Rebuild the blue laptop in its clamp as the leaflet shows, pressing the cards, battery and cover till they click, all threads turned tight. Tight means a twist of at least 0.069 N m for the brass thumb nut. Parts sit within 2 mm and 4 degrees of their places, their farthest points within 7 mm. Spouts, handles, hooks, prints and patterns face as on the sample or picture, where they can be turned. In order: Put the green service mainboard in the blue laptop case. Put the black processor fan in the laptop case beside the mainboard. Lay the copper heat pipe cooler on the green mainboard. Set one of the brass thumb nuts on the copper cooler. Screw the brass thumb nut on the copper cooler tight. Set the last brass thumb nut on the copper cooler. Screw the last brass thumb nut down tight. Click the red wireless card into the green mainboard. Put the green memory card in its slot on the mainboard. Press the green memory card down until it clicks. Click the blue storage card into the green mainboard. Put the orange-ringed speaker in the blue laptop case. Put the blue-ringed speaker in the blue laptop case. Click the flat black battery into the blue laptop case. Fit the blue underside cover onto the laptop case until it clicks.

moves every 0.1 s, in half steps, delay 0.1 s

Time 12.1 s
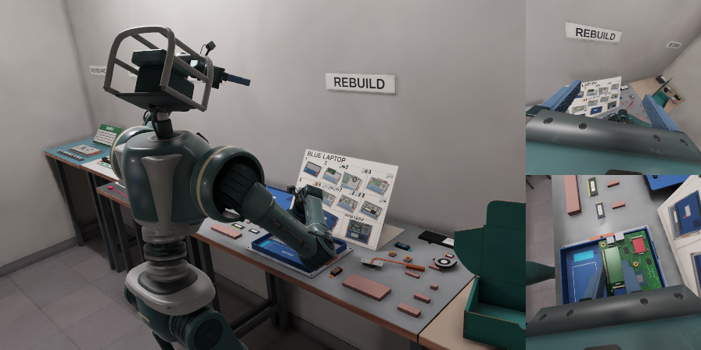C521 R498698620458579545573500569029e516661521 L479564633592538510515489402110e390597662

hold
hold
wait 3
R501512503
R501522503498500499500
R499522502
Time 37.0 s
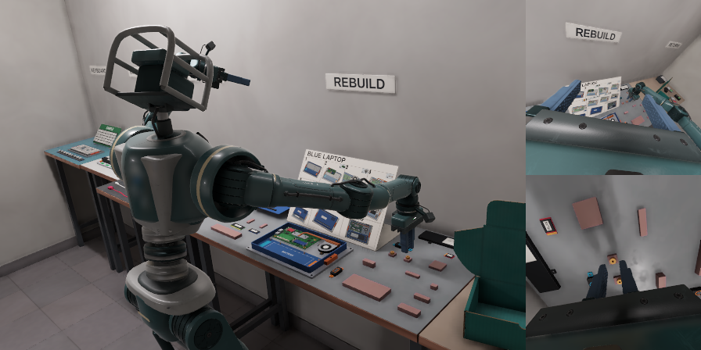C521 R592699571500600500427499432023e542626519 L479564633592538510516489402110e390597662

hold
hold
hold
hold
R502516501
R504530502500498500500
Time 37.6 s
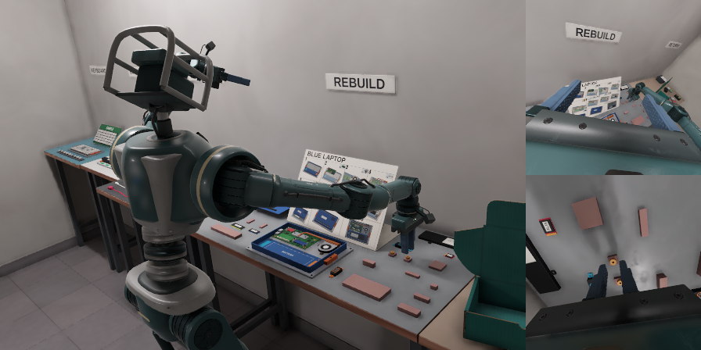C521 R592699571500600500427500432023e542626518 L479564633592538510515489402110e390597662

R501532503
R499522502
R500514500
R500508500
hold
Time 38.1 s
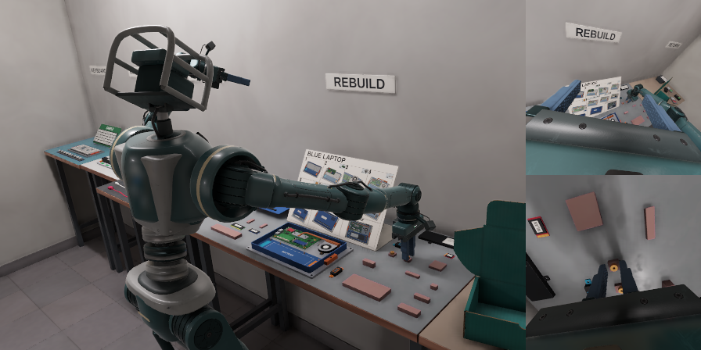C521 R592706571500600500427500431023e540629522 L479564633592538510515489402110e390597662

hold
R500500500
hold
R500500500500500500485
hold
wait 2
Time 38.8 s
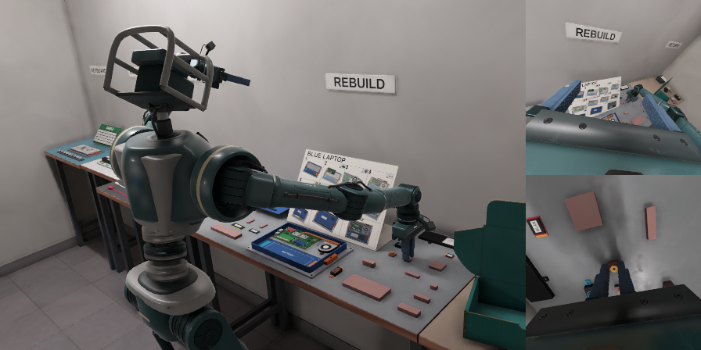C521 R592706571500600500428500431013e540629523 L479564633592538510515489402110e390597662

hold
R500500500500500500495
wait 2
R500478500500490500500
R498454499500476500500
R491436500500444500500
R478434500500412500500
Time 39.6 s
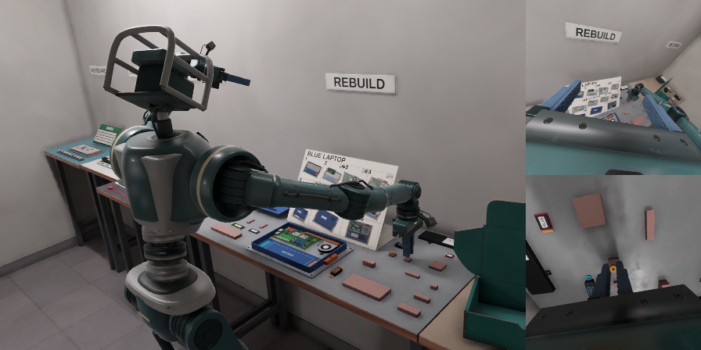C521 R592701571500600500433500425012e541627520 L479564633592538510515489402110e390597662

R460448500498396499500
R443466498498396499500
R435484501499394502500
R433494505499394502500
R435502510499394502500
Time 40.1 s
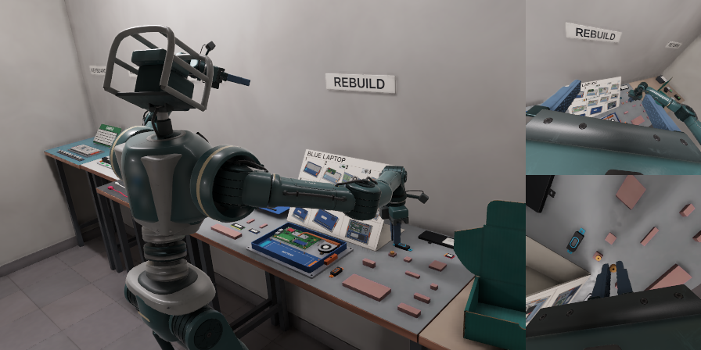C521 R581690572501600500516500401012e545622507 L479564633592538510515489402110e390597662

R436502517500396500500
R441500524500396500500e502494505
R446500529500394500500e502492514
R447500534500394500500
R450500538500396500500
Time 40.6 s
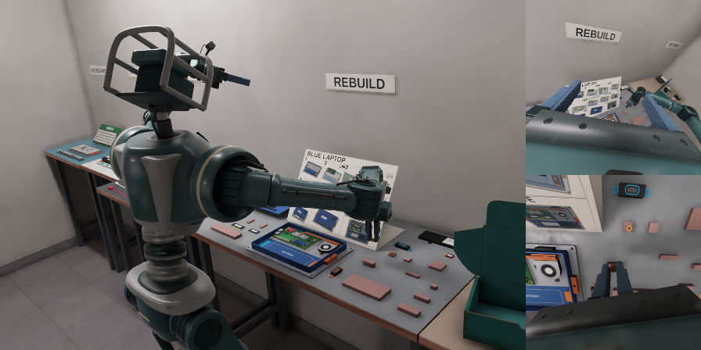C521 R565690577501600500591499458012e545621506 L479564633592538510515489402110e390597662

R451500540500396500500
R452500539500394500500
R454500540500394500500
R454500540500394500500
R454498540500394500500
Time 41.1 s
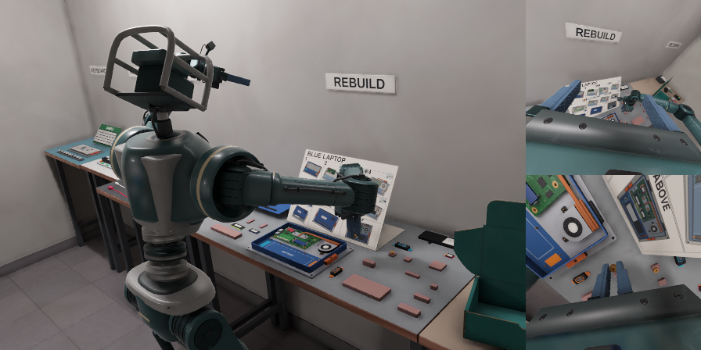C521 R552690587501600500586500551012e544621514 L479564633592538510515489402110e390597662

R452498539500394500500
R451500540500394500500
R451502540500394500500
R451500540501394498500
R451500540501394498500
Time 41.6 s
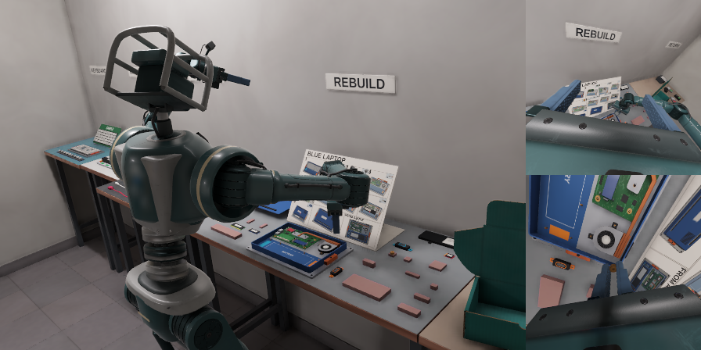C521 R539690598500600500507500600012e542620524 L479564633592538510515489402110e390597662

R450498542498394499500
R448500541498396499500
R446500542500396500500
R445504544500394500500
R446514545500394500500
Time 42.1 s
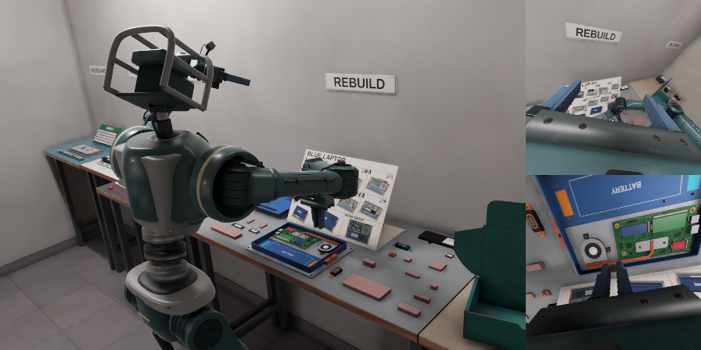C521 R526690609500600500422500562012e537619537 L479564633592538510516489402110e390597662

R451526540501400498500
R467540526501426498500
R485546513500458500500
R496532504500482500500
hold
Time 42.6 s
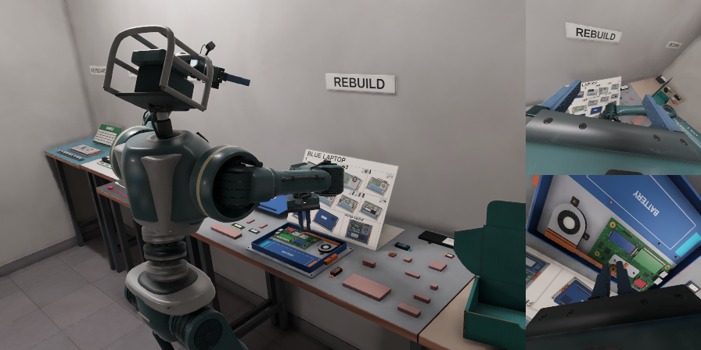C521 R515697618501600500400501493012e529622547 L479564633592538510515489402110e390597662

hold
hold
hold
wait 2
R499506497497500501500
R498514495495500502500
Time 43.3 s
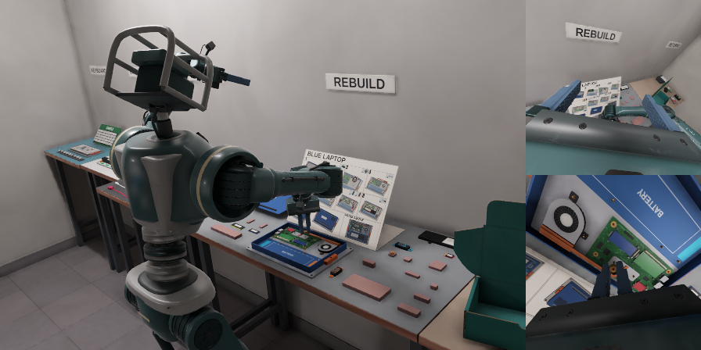C521 R515699618501600500400501491012e529623547 L479564633592538510515489402110e390597662

R497516496
R499514497
hold
hold
hold
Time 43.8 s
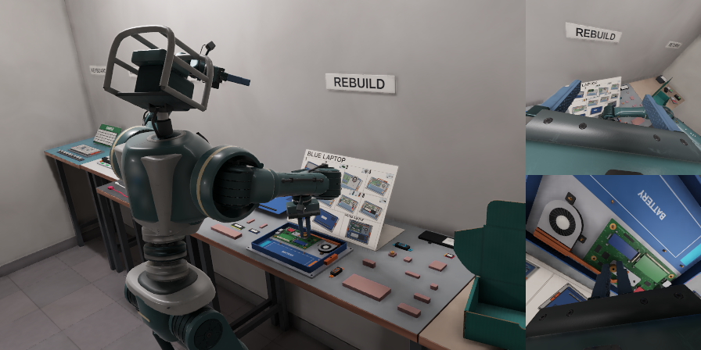C521 R515702617500600498400500491012e528625548 L479564633592538510515489402110e390597662

R500500500500546500500
R500500500500592500500
R500500500498612499500
R500500500499612497500
R500500500499612497500
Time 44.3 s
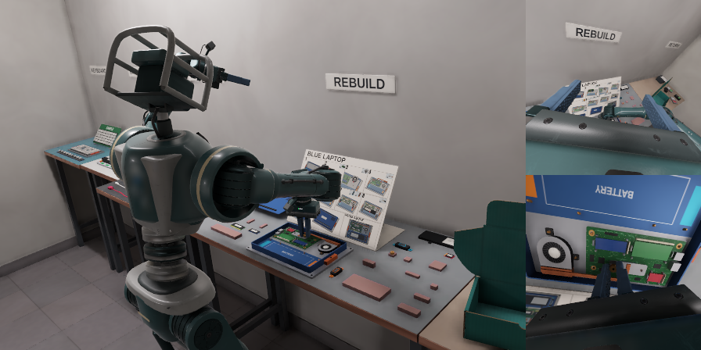C521 R515702617500600497414501551012e528626548 L479564633592538510515489402110e390597662

R500500500499612497500
R500500500499612497500
R500500500499614497500
R501502498499612497500
R501502498499612497500
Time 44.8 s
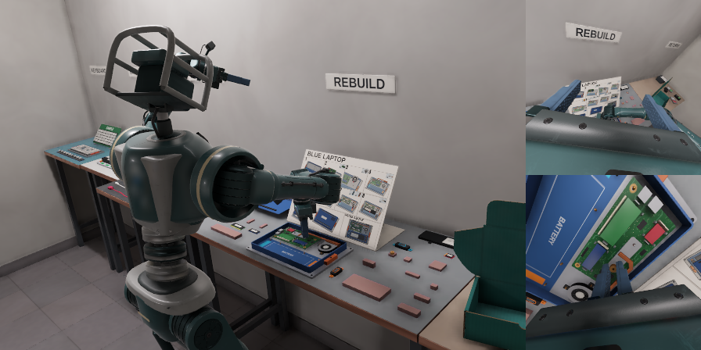C521 R515702617500600498499502600012e527628547 L479564633592538510515489402110e390597662

R501502498499614497500
R501500498498614499500
R501500498498612499500
R501500498498612499500
R501500498499614497500
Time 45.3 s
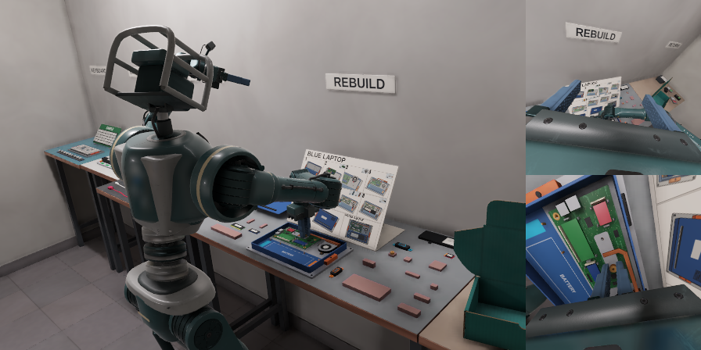C521 R515702617499600498585501552012e527630546 L479564633592538510515489402110e390597662

R500500500497612496500
R500500500498612499500
R500500500498612499500
R500500500499612497500
R500498500499614497500
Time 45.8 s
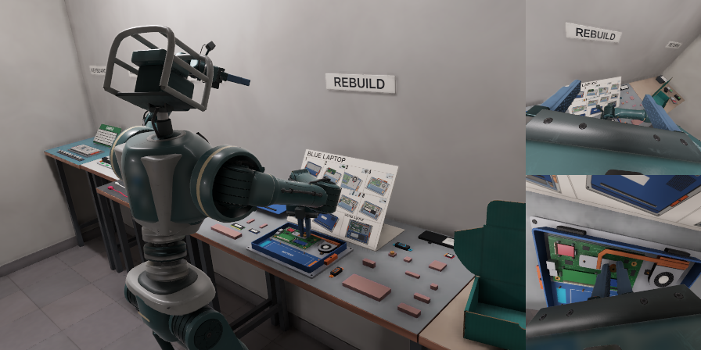C521 R515702617500600498589499454012e526633545 L479564633592538510515489402110e390597662

R500500500499614497500
R500500500498608499500
R500500500498582499500
R500500500499554497500
R500500500501540498500
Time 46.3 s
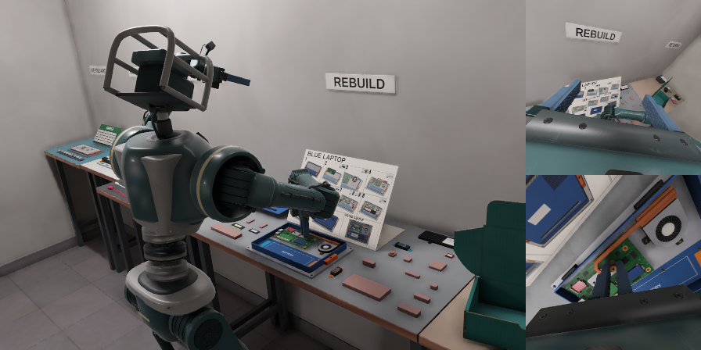C521 R515702617500600498520498402012e524637545 L479564633592538510515489402110e390597662

R500500500500536500500
R500500500498536499500
R500500500498542499500
R500500500500568500500
R500500500500594500500
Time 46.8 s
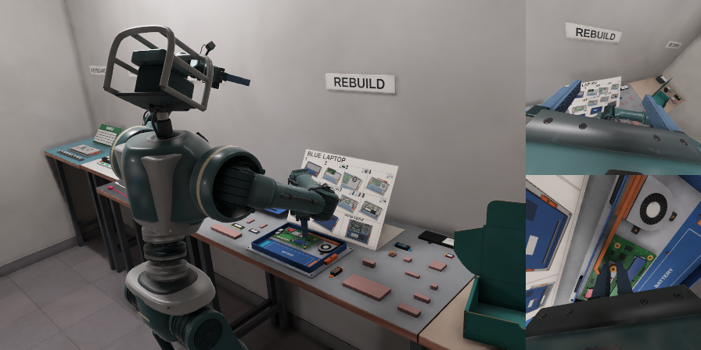C521 R515702617500600498482498402012e524638544 L479564633592538510515489402110e390597662

R500500500499610497500e485522499
R499498502499608497500
R499500502498590499500
R500500500500572500500
R500498500500562500500
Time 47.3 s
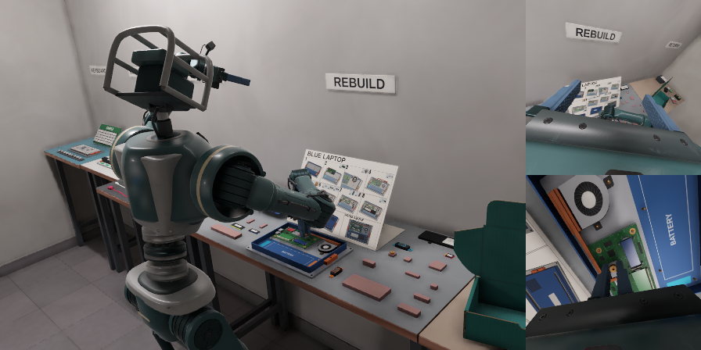C521 R515702617500600497412498452012e520643544 L479564633592538510515489402110e390597662

R501498503501552498500e474530498
R501498503501530498500
hold
hold
R502500501502500501510
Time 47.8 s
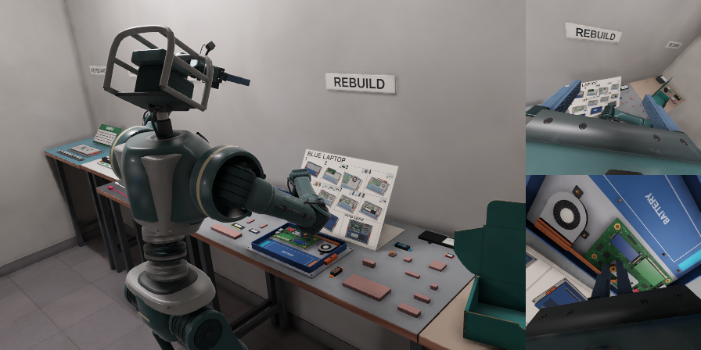C521 R515702617500600497402500481012e517647544 L479564633592538510515489402110e390597662

R502500501502500501507
R500500500500498500500
R498500499500466500500
R498500499499422502500
R501500498499396502500
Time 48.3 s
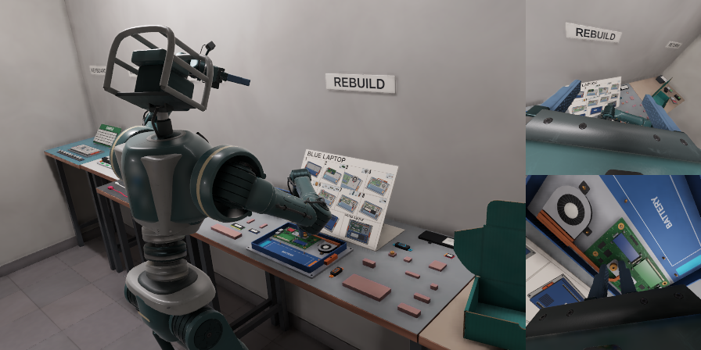C521 R515702617500600498407499464019e517647543 L479564633592538510515489402110e390597662

R502500501500390500500
R500500500502388501500
R498500499499390502500
R500500500499388502500
R500500500499390502500e508488502
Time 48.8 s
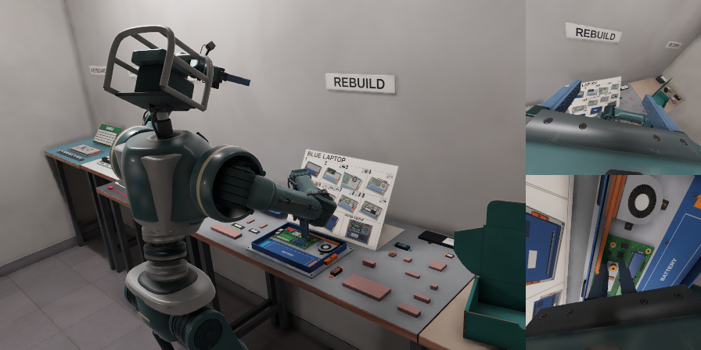C521 R515702617500600497480497402019e521642544 L479564633592538510515489402110e390597662

R500500500501390503500
R498500499501388503500
R500500500499388502500
R500500500500390500500
R500500500501390503500
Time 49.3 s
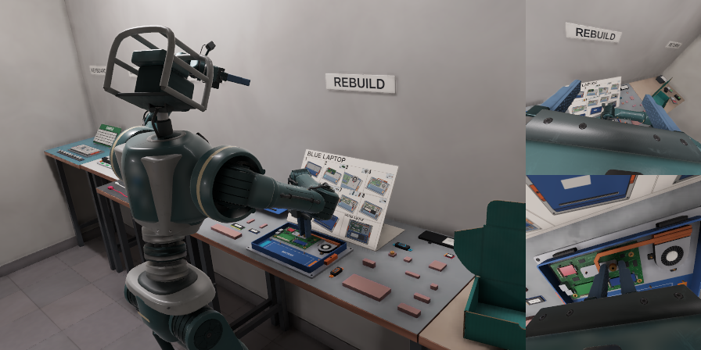C521 R515702617500600497573498431019e524638545 L479564633592538510515489402110e390597662

R500498500501388503500
R501500498499388502500
R500500500499388502500
R500500500501388503500
R500500500501388503500
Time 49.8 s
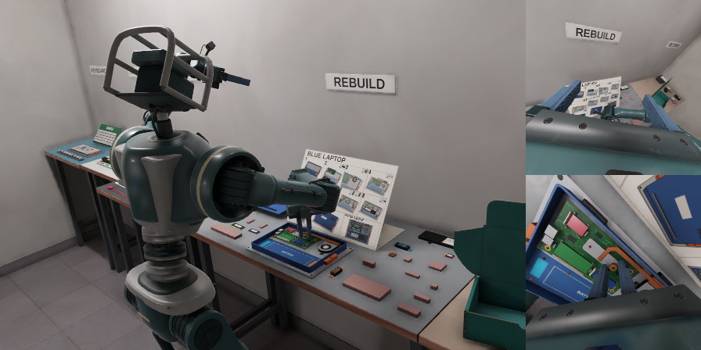C521 R515702617500600497597501526019e525633546 L479564633592538510515489402110e390597662

R501500498501390503500
R500500500501390503500
R500500500502390501500
R500500500502390501500
R500500500499388502500
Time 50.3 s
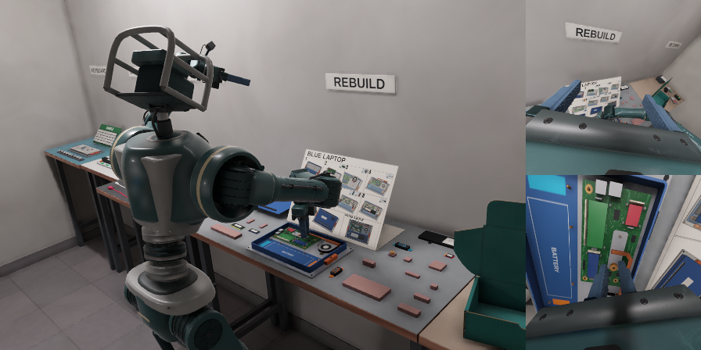C521 R515702617500600498529502596019e527630546 L479564633592538510515489402110e390597662

R500498500499388502500
R498500499499388502500
R501500498499390502500
R500500500501388503500
R500500500501388503500
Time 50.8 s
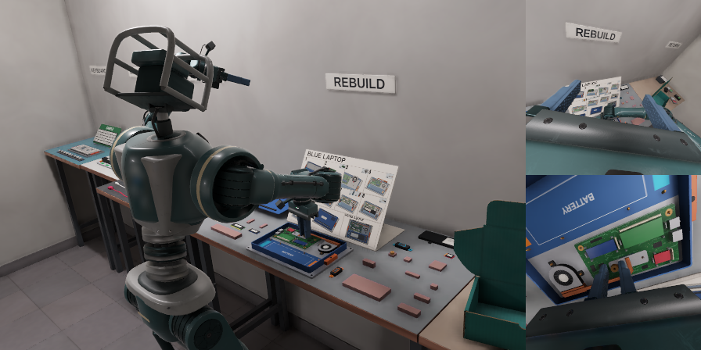C521 R515702617500600497434502575019e527627547 L479564633592538510515489402110e390597662

R500500500499390502500
R500500500499390502500
R500500500502422501500
R500500500502464501500
hold
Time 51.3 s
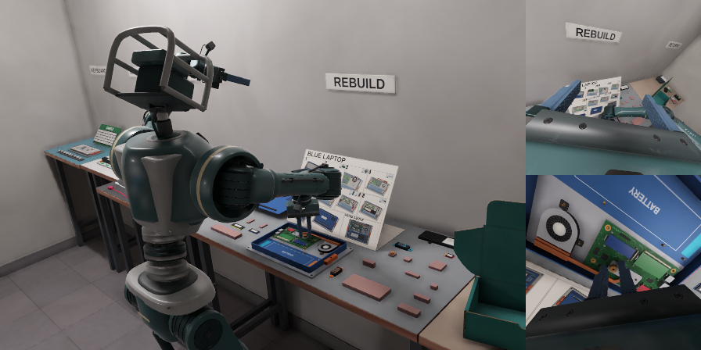C521 R515702617500600498400500500019e528625548 L479564633592538510515489402110e390597662

hold
R500500500500502500489
R500500500
hold
hold
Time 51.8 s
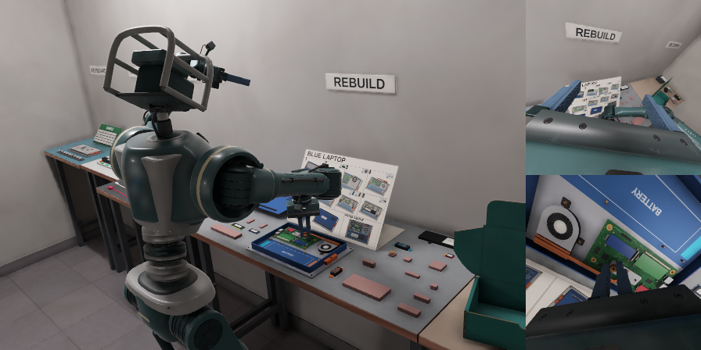C521 R515702617500600498400500499012e528625548 L479564633592538510515489402110e390597662

R500500500500500500496
R500500500498532499500
R500500500498576499500e496512498
R500500500499604497500
R500500500499612497500
R500500500499612497500
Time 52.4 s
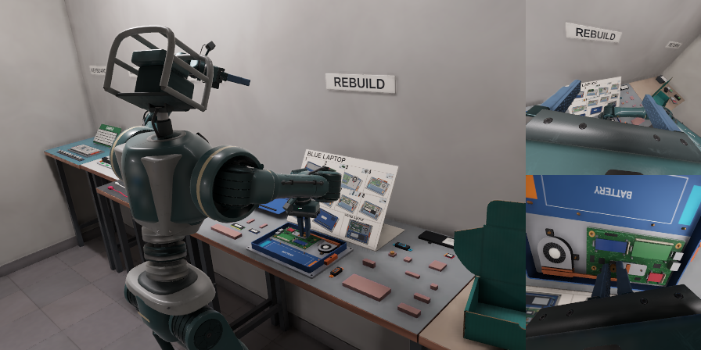C521 R515702617500600497415501552012e528626547 L479564633592538510515489402110e390597662

R503500499499612497500
R503502499499610497500
R503502499499612497500
R503502499499612497500
R503502499497612496500
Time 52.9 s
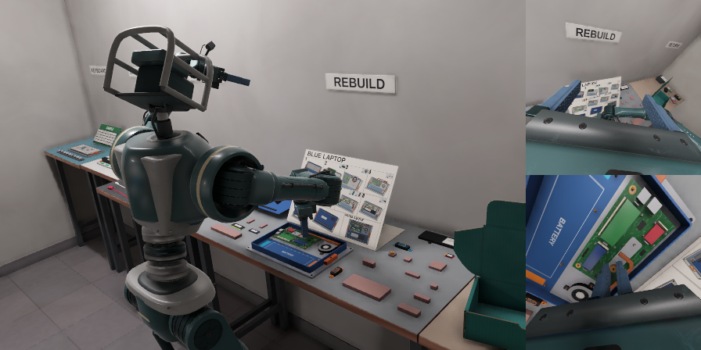C521 R515702617499600498500502600012e527629546 L479564633592538510515489402110e390597662

R501502498497612496500
R501502498497612496500
R502500496498610499500e494520495
R502500496498612499500
R502500496499612497500
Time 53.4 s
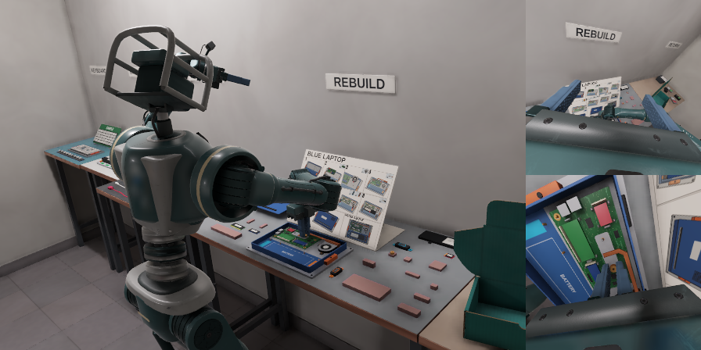C521 R515702617499600498585502553012e526632546 L479564633592538510515489402110e390597662

R501500498497612496500
R501500498498612499500
R501500498498612499500
R499500497498612499500
R499500497499612497500
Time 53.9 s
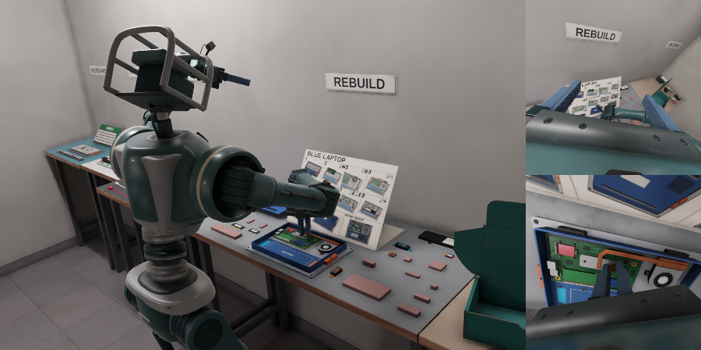C521 R515702617500600498589499455012e525636545 L479564633592538510515489402110e390597662

R499500497498590499500
R498500499498560499500
R498500499498542499500
R498500499500538500500
R498500499500536500500
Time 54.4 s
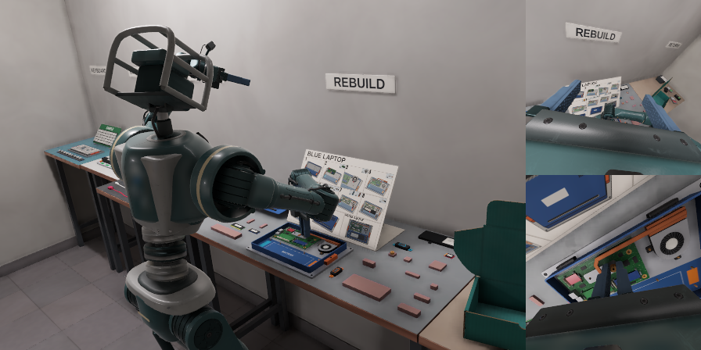C521 R515702617500600498543498410012e523638544 L479564633592538510515489402110e390597662

R497500501498536499500
R497500501498536499500
R498500499498536499500
R498500499500536500500
R498500499500538500500
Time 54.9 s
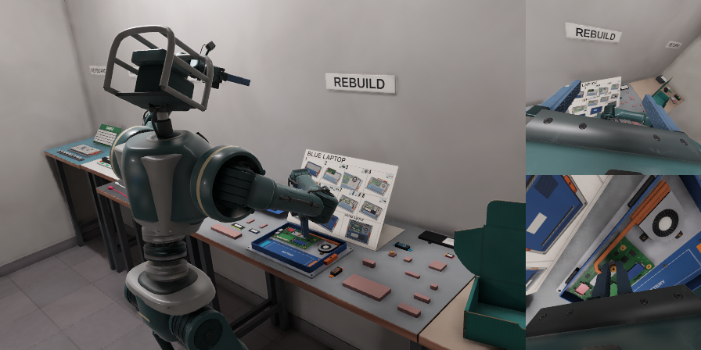C521 R515702617500600498511498401012e523640544 L479564633592538510515489402110e390597662

R500500500498538499500
R500500500498536499500
R499500502500558500500
R499500502501586498500
R499500502499584497500
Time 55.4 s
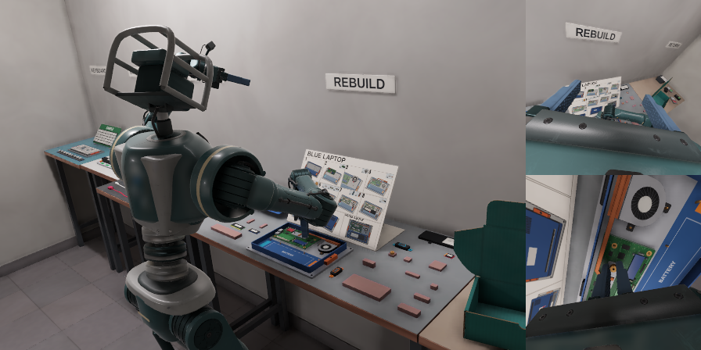C521 R515702617500600498466498406012e522641544 L479564633592538510515489402110e390597662

R499500502500560500500
R499500502500542500500
R499500502500538500500
R499500502500538500500
R499498502500536500500
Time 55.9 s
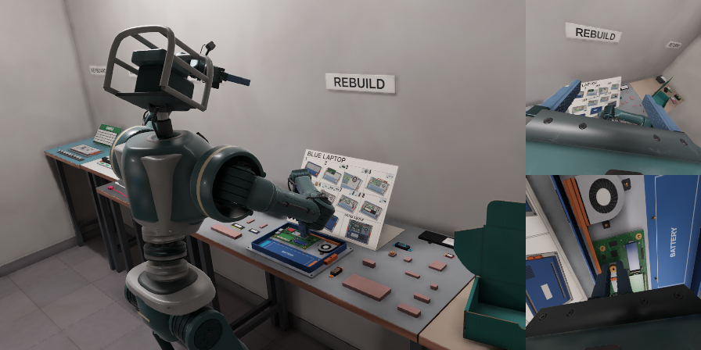C521 R515702617500600497425498434012e520644544 L479564633592538510515489402110e390597662

R499498502500546500500
R501498503501562498500
R500498504503570499500e476528499
R500498504503552499500e469532500
R501498503503524499500
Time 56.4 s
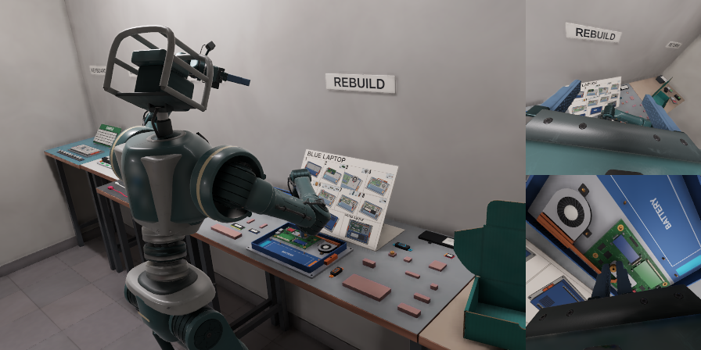C521 R515702617500600497402499478012e517647543 L479564632592538510515489402110e390597662

hold
hold
R503498504500498500510
R503498504500498500507
R501500503
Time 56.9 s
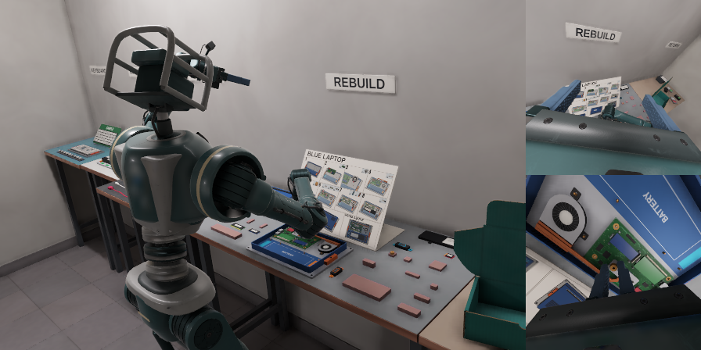C521 R515702617500600497401499484016e514649543 L479564633592538510515489402110e390597662

R500502500500468500500
R501502498500422500500
R501500498502394501500
R500500500501388503500
R500500500499388502500
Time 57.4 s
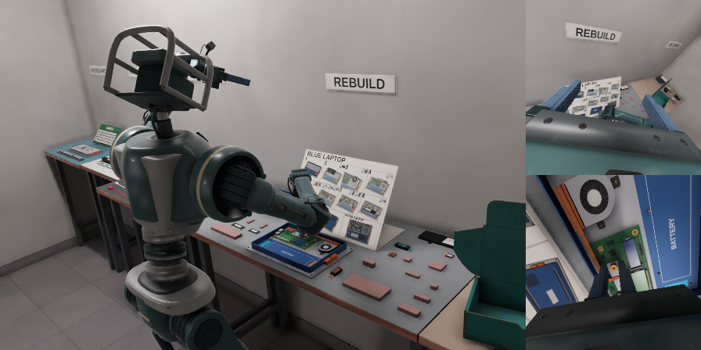C521 R515702617500600498426499433019e517647543 L479564633592538510515489402110e390597662

R500500500499386502500
R498500499499386502500
R500500500499386502500
R500500500501386503500
R501500498501388503500
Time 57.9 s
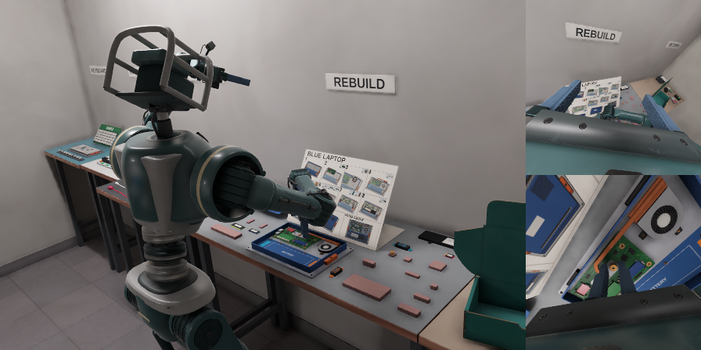C521 R515702617500600497520497402019e521641544 L479564633592538510515489402110e390597662

R501500498502388501500e509490500
R500500500502388501500
R497500501499386502500
R500500500499386502500
R500500500499386502500
